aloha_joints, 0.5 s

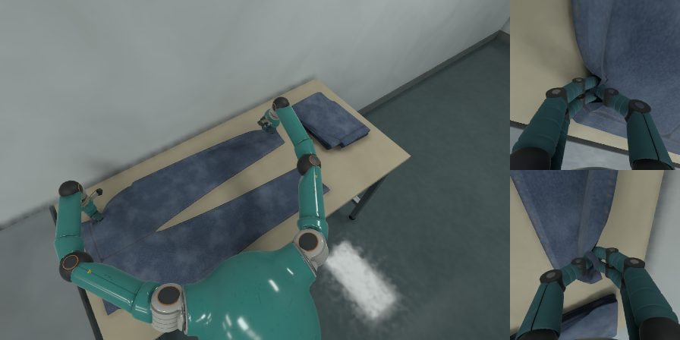R joints 107 56 -52 36 78 -80 -9, 757 -376 101, 35 8 -93, 91 19 36, 0, tips 0 -9 145, 12 5 147, -12 5 147. L joints 95 75 -63 57 -89 88 -143, 612 479 19, 1 1 -100, -84 -54 -1, 0, tips 0 8 144, 12 -4 146, -12 -4 146. Torso joints 365. Base. Camera -125 80 1195, 51 -23 -83, -38 -93 3
[1.654, 1.301, -1.098, 0.997, -1.561, 1.542, -2.491, 0.00, 0.000, 0.008, 0.144, 0.012, -0.004, 0.146, -0.012, -0.004, 0.146, 1.864, 0.970, -0.899, 0.635, 1.358, -1.404, -0.154, 0.00, 0.000, -0.009, 0.145, 0.012, 0.005, 0.147, -0.012, 0.005, 0.147, 0.365, 0.000, 0.000, 0.000]

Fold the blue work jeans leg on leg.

[1.615, 1.458, -1.064, 1.268, -1.540, 1.512, -2.383, 0.00, 0.000, -0.018, 0.127, 0.012, 0.019, 0.133, -0.012, 0.019, 0.133, 1.863, 0.978, -0.897, 0.650, 1.359, -1.409, -0.147, 0.00, 0.000, 0.021, 0.126, 0.012, -0.019, 0.133, -0.012, -0.020, 0.133, 0.365, 0.000, 0.000, 0.000]
